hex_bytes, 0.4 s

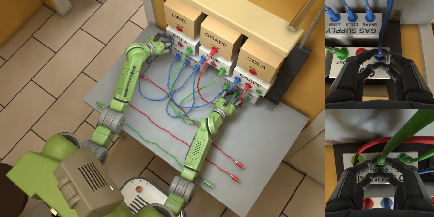R 225 1486 642, 57 33 75, -80 0 60, 10, tips 18 -10 144, 18 16 145, -18 4 142, -18 -4 142. L -96 1359 876, 51 60 62, -77 0 64, 4, tips 19 9 145, 18 -10 146, -18 -4 145, -18 5 145. Base. Camera 1571, -8 93 36, 100 9 0

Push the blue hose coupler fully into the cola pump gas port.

800800800800800800FFF80080080080080080080080080080080080082B8037C77D080B7E8FFF8017C87D480083D7AE8008497B18007B87B88058017FF
